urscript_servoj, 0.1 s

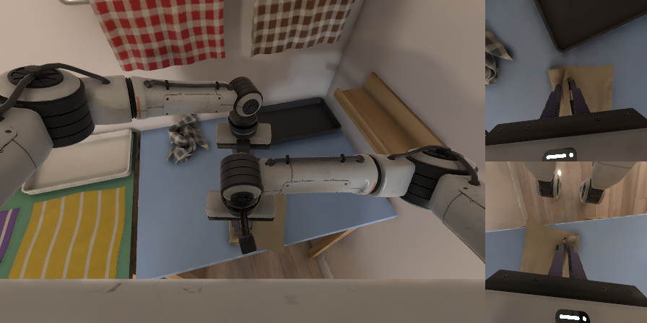R joints 58 14 -89 110 57 -94 95, 309 3 32, 2 0 -100, 2 100 0, 12. L joints 80 5 -104 69 87 -73 -116, 485 -3 31, -2 0 -100, -3 -100 0, 25. Torso joints 377. Base. Head 0 56. Camera 141 0 574, 56 0 -83, 0 -100 0
servoj([1.0090, 0.2461, -1.5466, 1.9182, 0.9974, -1.6467, 1.6631]) # right
rq_move(231) # right
servoj([1.3978, 0.0911, -1.8231, 1.2078, 1.5185, -1.2654, -2.0313]) # left
rq_move(205) # left
set_torso([0.377])
set_base([0.000, 0.000, 0.0000])
set_head([0.0004, 0.9758])

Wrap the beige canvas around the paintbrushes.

rq_move(205) # right
